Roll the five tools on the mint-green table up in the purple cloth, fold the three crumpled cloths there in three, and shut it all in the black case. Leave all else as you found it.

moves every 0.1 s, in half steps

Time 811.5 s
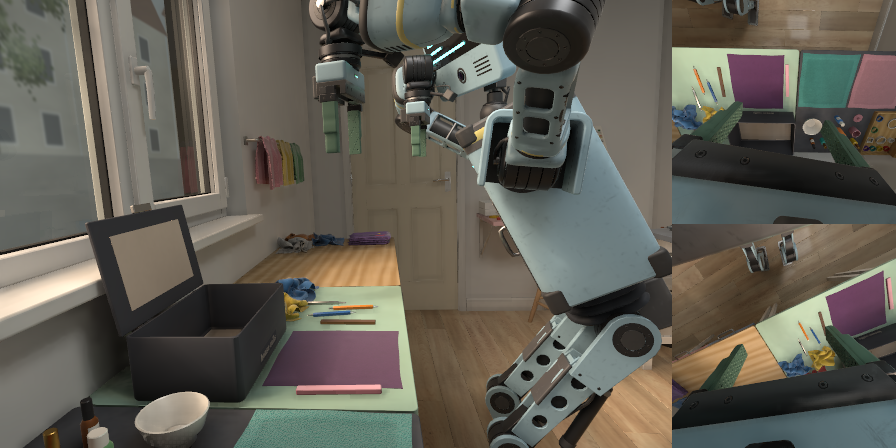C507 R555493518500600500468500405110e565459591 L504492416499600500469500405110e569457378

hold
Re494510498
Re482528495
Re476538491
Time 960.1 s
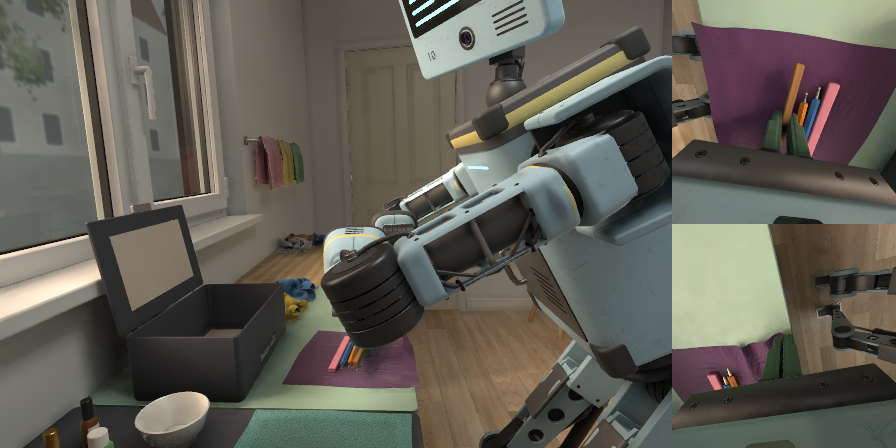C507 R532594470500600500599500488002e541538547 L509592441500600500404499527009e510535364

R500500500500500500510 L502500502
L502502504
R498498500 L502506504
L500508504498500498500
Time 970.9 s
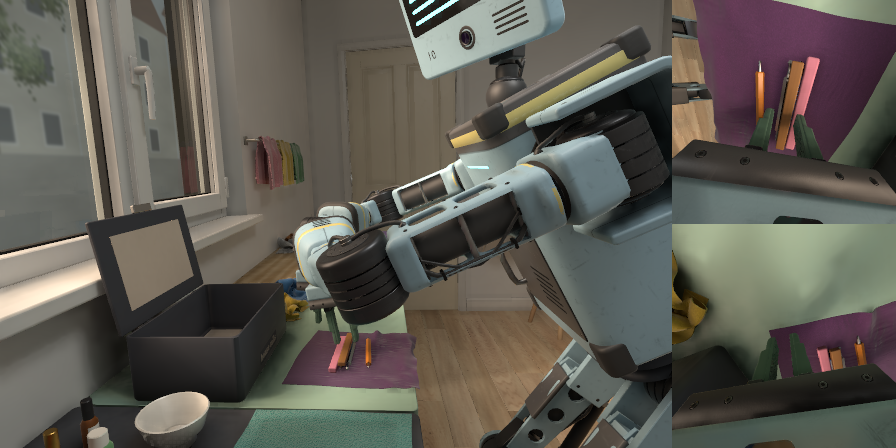C507 R488588479500600501597500475018e533530541 L501588449515599498403515519029e508533375

L526494499501488516500
L540502497501488516497
L542508496501488516500e503506486
L534510497501488516500e502506490
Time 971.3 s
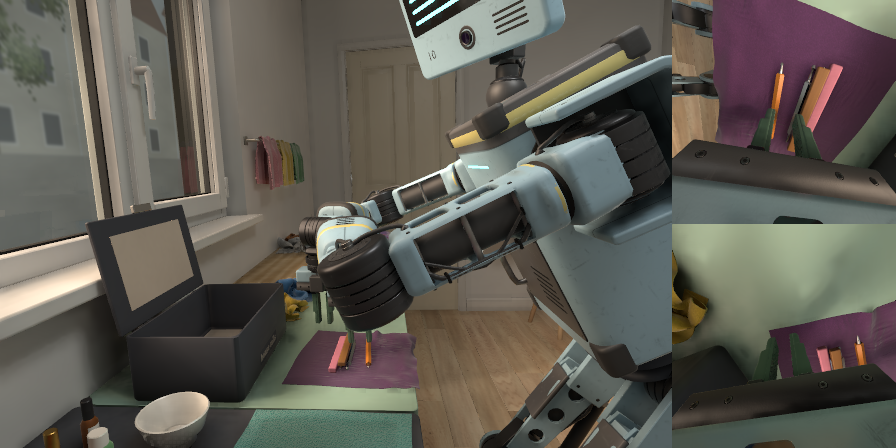C507 R488588479500600501597500475018e533530541 L509588449503600500400503510026e508534371

Re498494502 L524514497e504508496
L514520497500498502500
L506522500
L504522500
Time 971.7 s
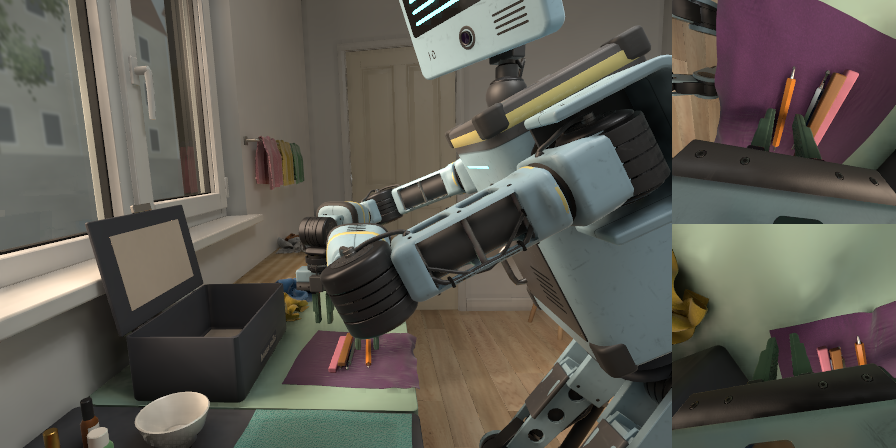C507 R488588479500600501597500475018e532529541 L511592448500600500400500507026e509536371

L504516500
R500500500 L502512500
hold
hold
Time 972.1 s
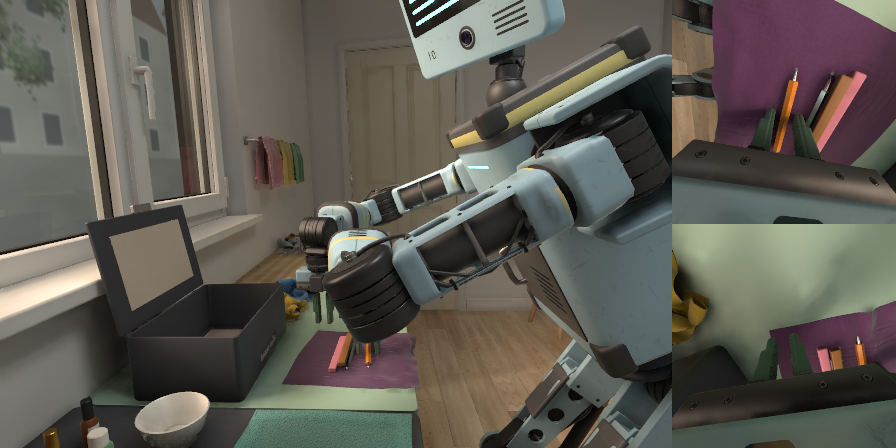C507 R488588479500600501597500475018e532529541 L512594448500600500400500508026e510537371

hold
L500500500500500500474
hold
hold
hold
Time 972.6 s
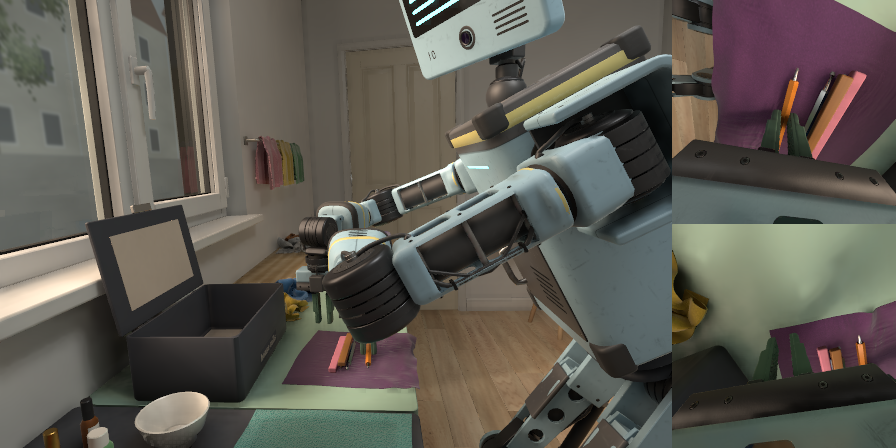C507 R488588479500600501597500475018e532529541 L512594448500600500400500508011e510537371

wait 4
L498492500
L498484500500500498500
L496478502500500496500
L492478502498500492500
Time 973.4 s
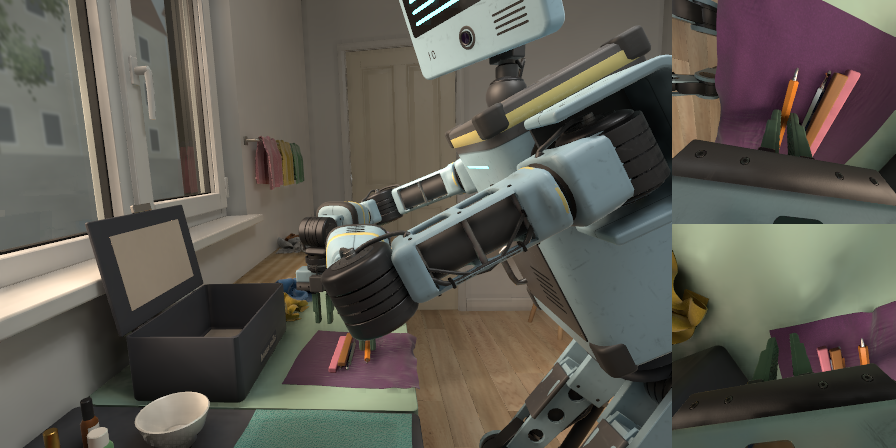C507 R488588479500600501597500475018e532529541 L511592448502600500400502508011e509536371

L482480503497502484500
L470484503497506474500
L456486504499506468500
L448488504499506466500
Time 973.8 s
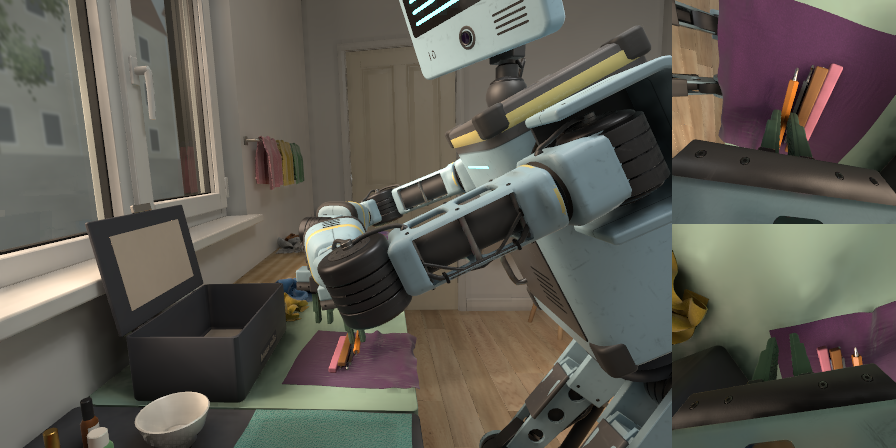C507 R488588479500600501597500475018e532529541 L507588449516599498402516510011e508534374

L456492504499506470500
L468496503499506474500
L480502503499504484500
L488510502
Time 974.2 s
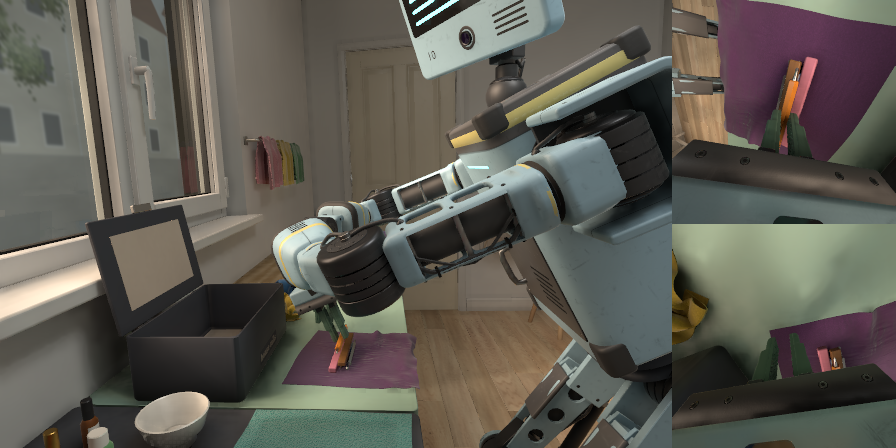C507 R488588479500600501597500475018e532529541 L498587450537593496408537514011e508532381

L492516500
L496520500
L498516500
L500512500
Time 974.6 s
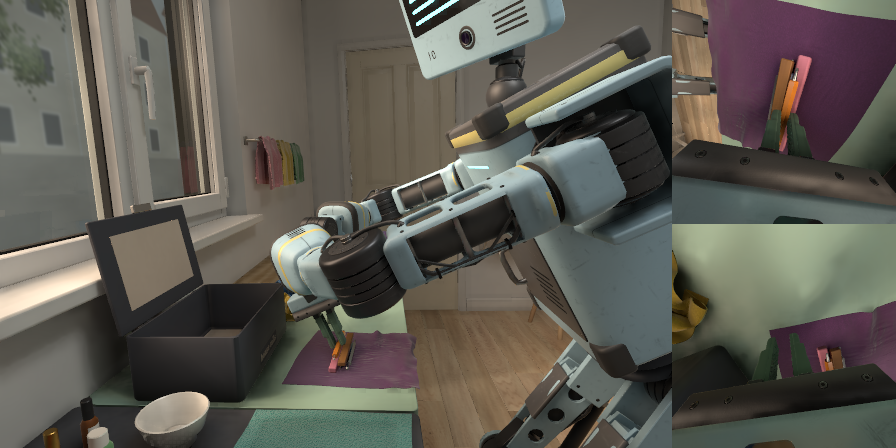C507 R488588479500600501597500475018e532529541 L497590450537593496408537514011e508534382

L500506500
hold
hold
L500500500500500500510
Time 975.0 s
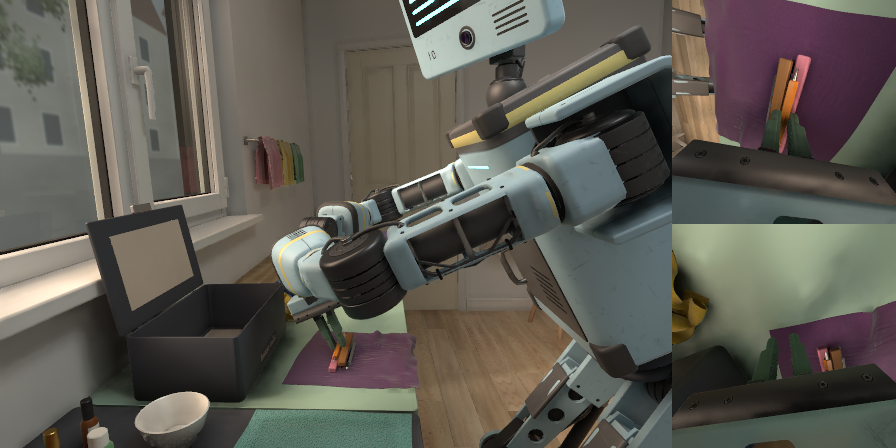C507 R488588479500600501597500475018e532529541 L497591450537593496408537514011e508534382

L500500500500500500504
hold
hold
hold
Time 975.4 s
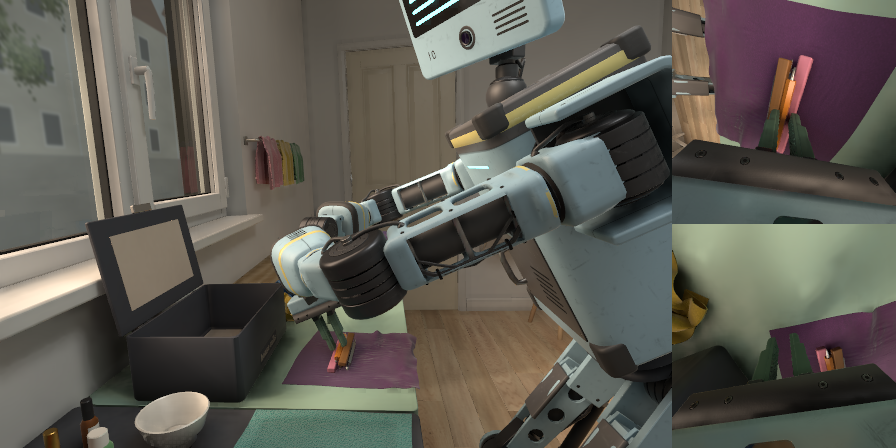C507 R488588479500600501597500475018e532529541 L497591450537593496408537514015e508534382

hold
L498492500500500502500
R498502498 L496484500500500504500
R496504496 L494480498500500508500
R496506494498500502500 L492480496500500510500
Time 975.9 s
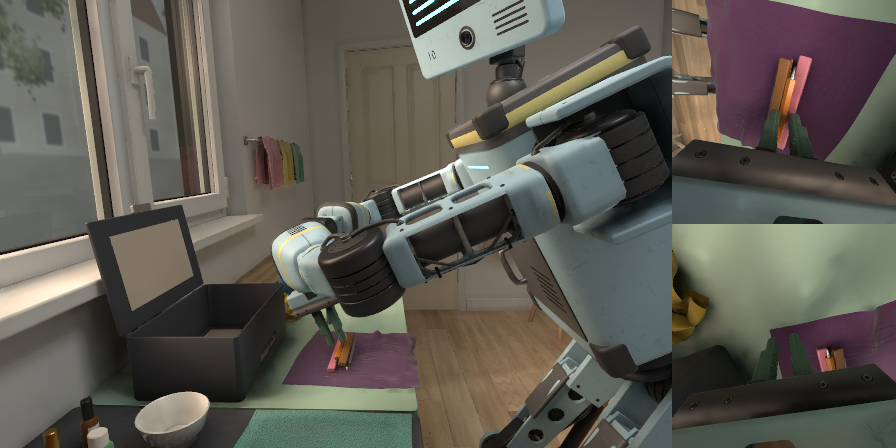C507 R488589479500600501597500475018e532529541 L496589450534594496407534514015e508533381

R494504494498502502500 L482486489501498514500
R494504496 L473496475503498520500e493484464
R496504496 L462502455503498524500
R496506496 L452504438503498524500
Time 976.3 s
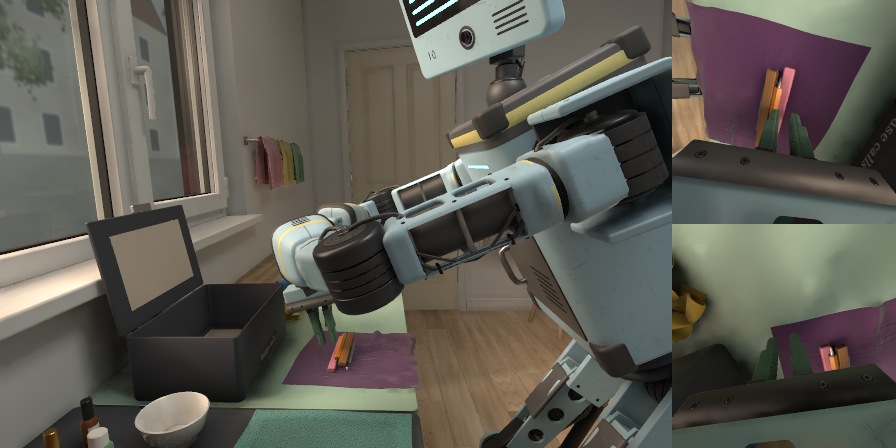C507 R486590478500600500597500474018e532529540 L490587444521598498403521513015e506530373

R496506496500502500500 L447504430503496524500
R496506498 L448504434501498524503
R498506498 L456506450501498520500
R498508498 L465508467501500516500
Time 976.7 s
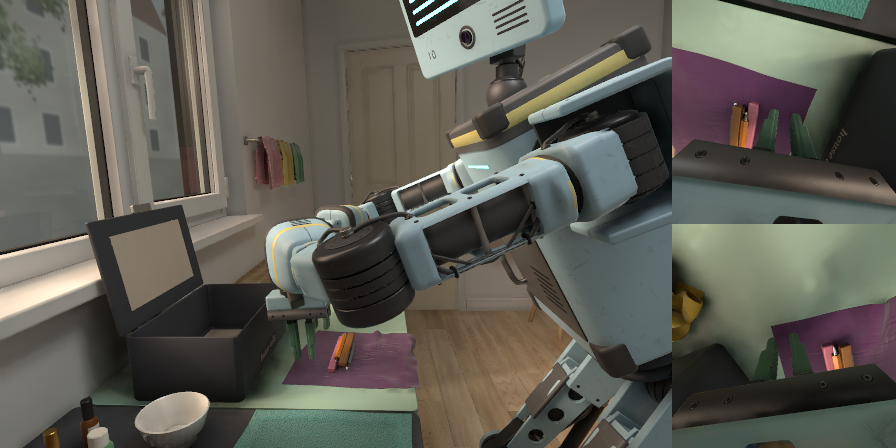C507 R486591477500600500596500473018e532530539 L479588431504600499401504512018e507528360

R498508498 L473514481
R498510498 L480520489500502502500
R498510498 L486522495500504500500
R498510498 L490522496
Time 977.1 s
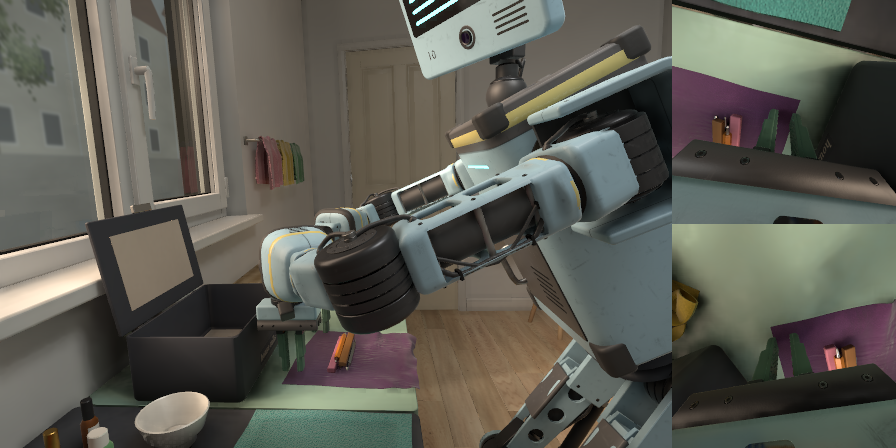C507 R485593477500600500596500473018e532531538 L475592428500600499401500513018e508529359

R500506498 L494518498500502500500
R500504498 L496512498
R500502500
R500502500 L500502500
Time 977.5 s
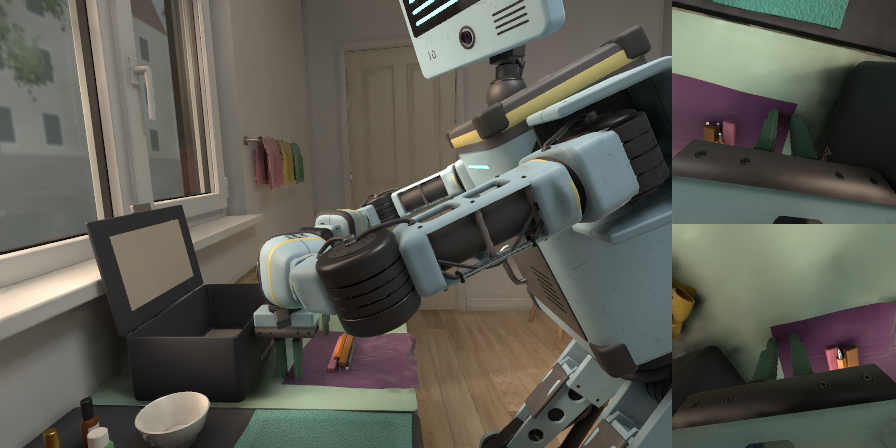C507 R485594476500600500596500473018e532532538 L474594428500600499401500514018e508530359

hold
hold
hold
R500502500 L500502500
R500506500 L500504500
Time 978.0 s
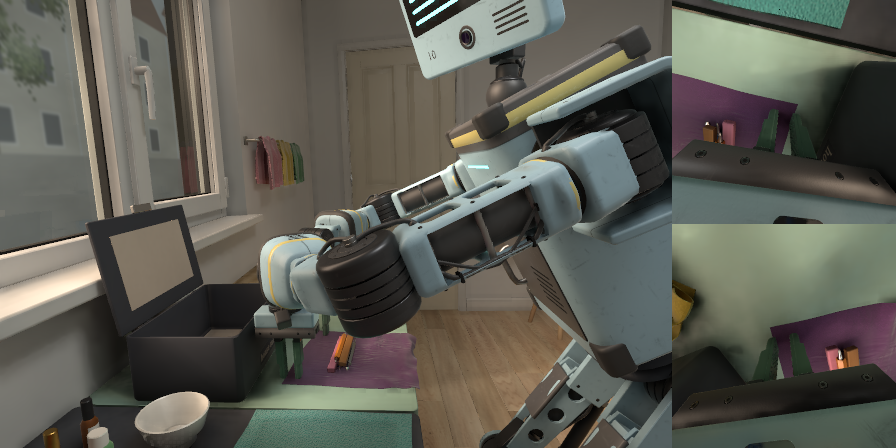C507 R485594476500600500596500473018e532532538 L474595428500600499401500514018e508530359

R500508500 L500508500
R500508500500500500497 L500508500
R500508500500500500509 L500508500
L500508500500500500497
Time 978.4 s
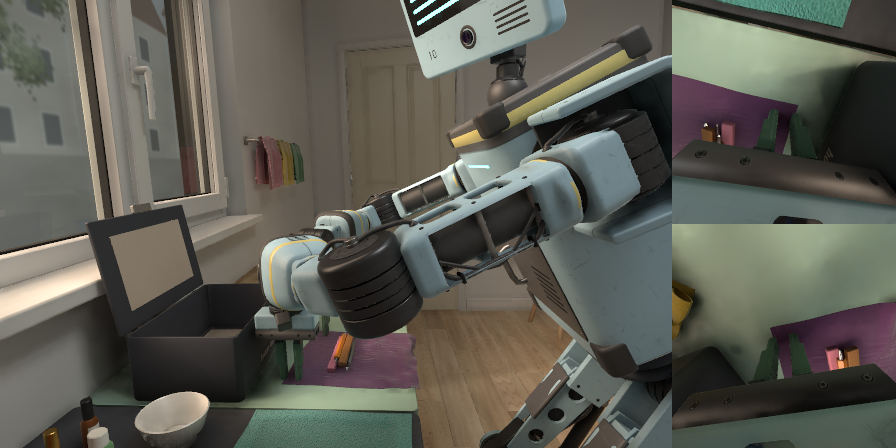C507 R485595476499600500596501473017e532532538 L474595428500600500401500514017e509531360

L500508500500500500496
R502506500500500498495 L500508500500500500497
R500506500
R496506502500500500497 L500506498500500498496
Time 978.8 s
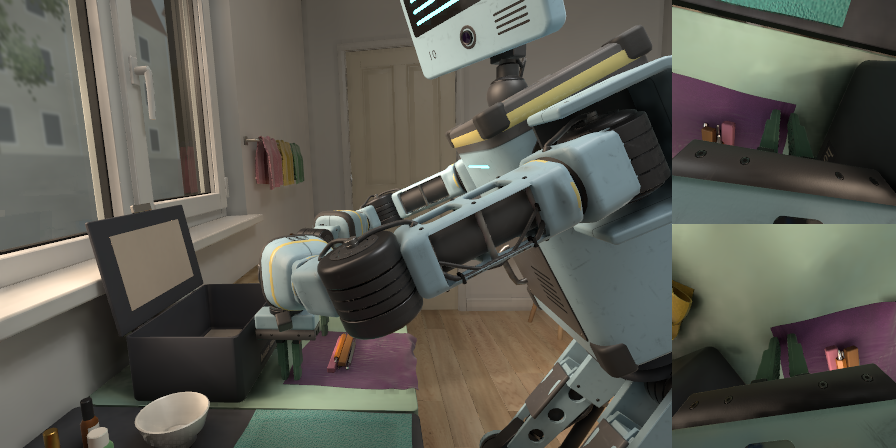C507 R485595476500600500596500473009e532532537 L474595428500600500401500514008e509531359

hold
R496506502500500500497 L498506500500500500497
R496506502
R496508500500502500495
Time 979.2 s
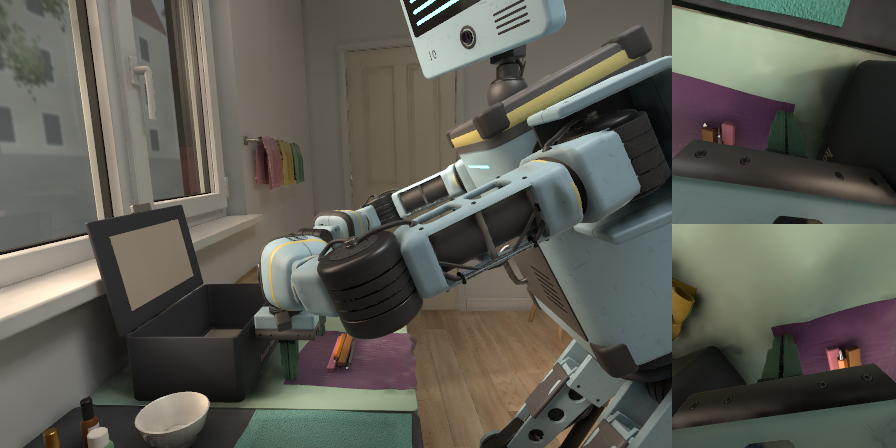C507 R484595477500600500596500473000e532532537 L474595428500600500401500514001e509531360

R496506500
R496506502
L500508500
hold
L500506500
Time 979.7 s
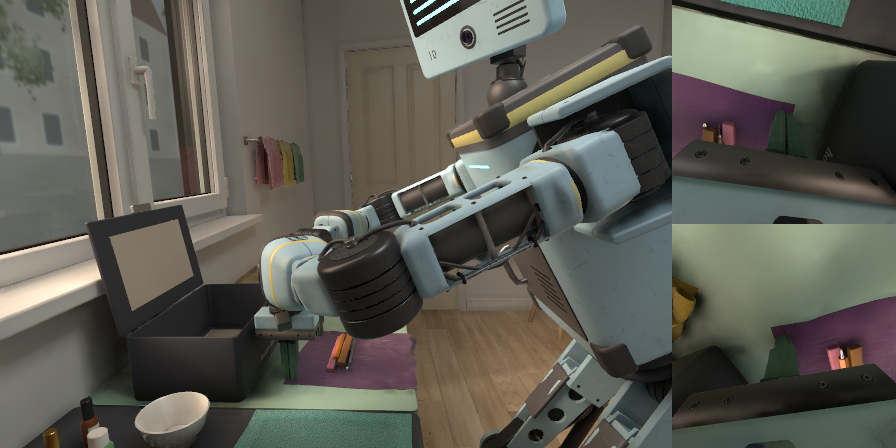C507 R484595477500600500596500472000e531532537 L474595428500600500401500514001e509531360

R498508500
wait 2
R500508502
hold
R500506502500500500510 L500506500500500500505
R500504502500500500506 L500502500
